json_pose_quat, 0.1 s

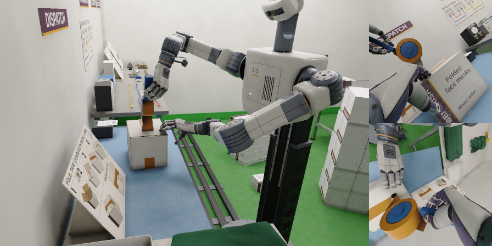R 493 -280 368, 48 -50 -72, 12 85 -50, 16, tips 15 30 125, 22 62 126, 4 60 126, -13 59 121, -27 57 108. L 390 -299 148, 54 -44 -72, -56 45 -69, 84, tips 15 3 124, 20 -96 126, 3 -96 125, -12 -97 122, -27 -96 107. Base. Camera 925 755 702, -47 -80 -38, -87 49 3
{"right": {"position": [0.493, -0.280, 0.368], "rotation": [0.257, -0.009, 0.928, -0.270], "gripper": 0.016, "thumb": [0.015, 0.030, 0.125], "index": [0.022, 0.062, 0.126], "middle": [0.004, 0.060, 0.126], "ring": [-0.013, 0.059, 0.121], "little": [-0.027, 0.057, 0.108]}, "left": {"position": [0.390, -0.299, 0.148], "rotation": [0.160, -0.399, 0.837, -0.337], "gripper": 0.084, "thumb": [0.015, 0.003, 0.124], "index": [0.020, -0.096, 0.126], "middle": [0.003, -0.096, 0.125], "ring": [-0.012, -0.097, 0.122], "little": [-0.027, -0.096, 0.107]}, "base": [0.000, 0.000, 0.000]}

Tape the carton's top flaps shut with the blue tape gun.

{"right": {"position": [0.494, -0.282, 0.366], "rotation": [0.255, -0.008, 0.929, -0.267], "gripper": 0.001, "thumb": [0.020, 0.062, 0.112], "index": [0.021, 0.047, 0.120], "middle": [0.005, 0.053, 0.123], "ring": [-0.012, 0.053, 0.119], "little": [-0.027, 0.055, 0.108]}, "left": {"position": [0.388, -0.300, 0.140], "rotation": [0.153, -0.399, 0.844, -0.325], "gripper": 0.069, "index": [0.021, -0.086, 0.127], "middle": [0.005, -0.084, 0.125], "ring": [-0.012, -0.096, 0.121], "little": [-0.028, -0.097, 0.106]}}
